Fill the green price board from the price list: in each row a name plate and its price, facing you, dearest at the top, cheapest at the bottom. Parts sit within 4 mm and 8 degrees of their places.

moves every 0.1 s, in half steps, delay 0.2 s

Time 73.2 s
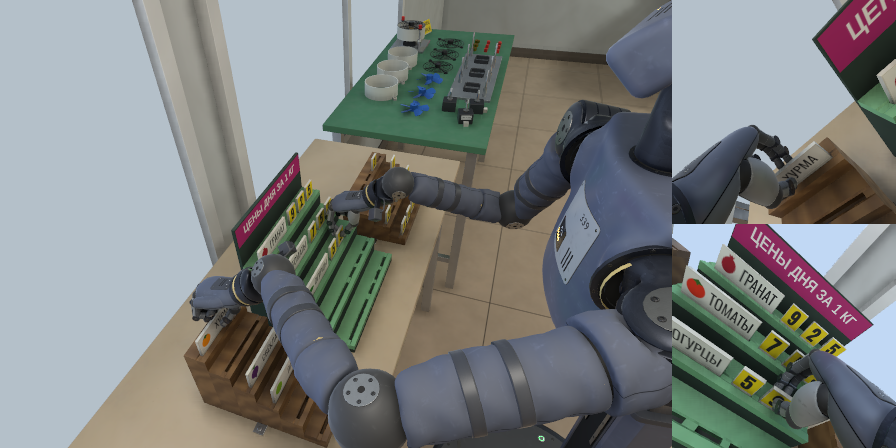C540 R494693472478597508409477535008t515534624i524557625m506557625r490542556l478542551e602680469 L433680393473596498589524462018t515470624i523437625m506437625r490460566l479460559e503624313

R543486553r500499505l501497504
R559500573501500499500l501498505
R569506584503500500500r500500502l500500503
R570512585504500499500r500500502l500500503
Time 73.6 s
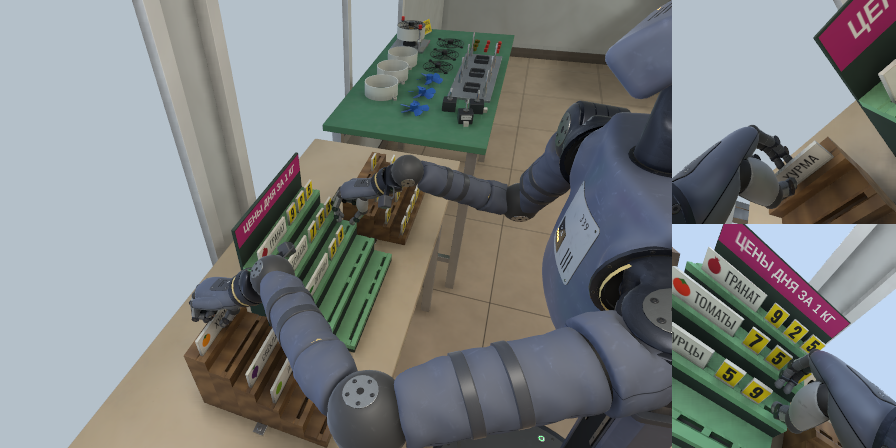C540 R502689482478597509409476534018t515530624i524563625m506563625r490540562l479539556e610677475 L432680393473596498589524462018t515470624i523437625m506437625r490460566l479460559e503624313

R569516584r500500502
R569518584503500497500r500500502
R569518584r500500502l501500501
R569518586504500499500r500500502
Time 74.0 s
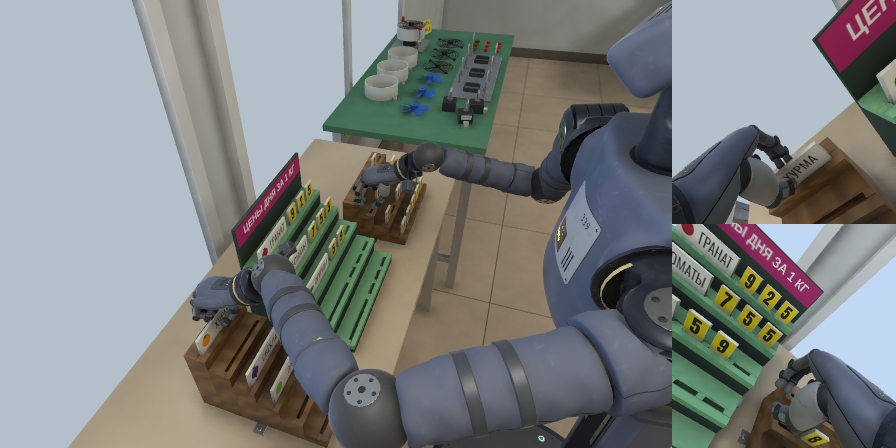C540 R518692501479597512409476534019t515530624i524563625m506564625r490540564l478539558e628669483 L432680393473596498589524462018t515470624i523437625m506437625r490460566l479460559e503624313

R569520586
R567522585504502499500
R566522583
R566524583503500497500
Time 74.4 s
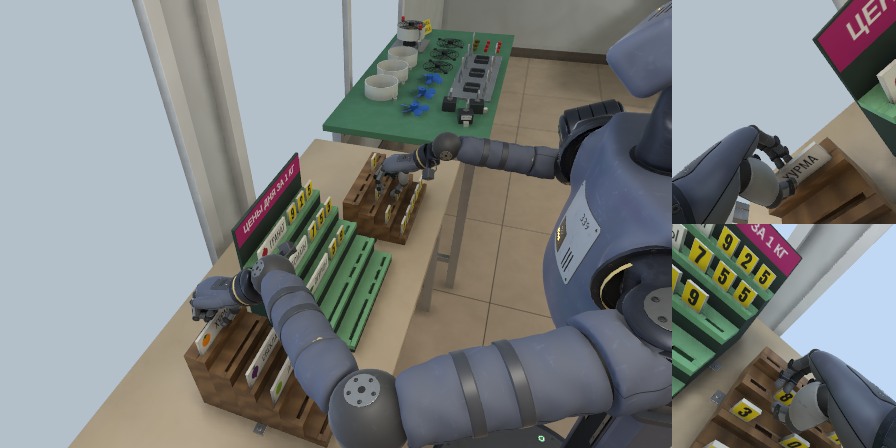C540 R533697520480597514409476533019t515530624i524563625m506564625r490540566l479539559e642659486 L433680393473596498589524462018t515470624i523437625m506437625r490460566l479460559e503624313

R566524586503500497500
R566526586504500499500
R564528585504500499500e516464515
R562530585e504482510
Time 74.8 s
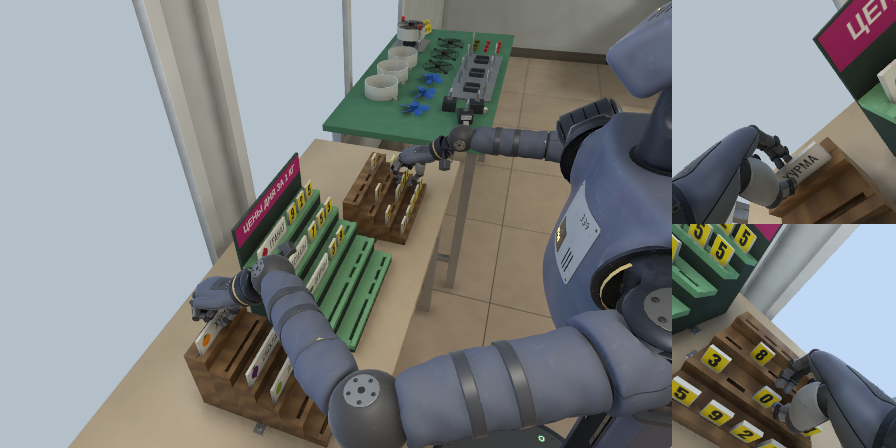C540 R547702539481597516408476532019t515530624i524563625m506564625r490540566l479539559e650649490 L432680393473596498589524462018t515470624i523437625m506437625r490460566l479460559e503624313

R558534580504500499500
R543540561
R525546539
R511544517
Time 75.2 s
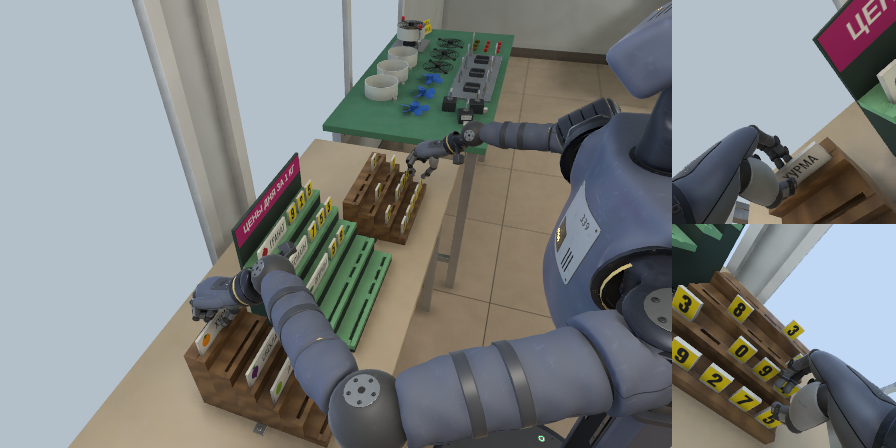C540 R559710556481597518408476532019t515530624i524563625m506564625r490540566l479539559e649647491 L433680393473596498589524462018t515470624i523437625m506437625r490460566l479460559e503625313

R503536503
R500520497
hold
hold
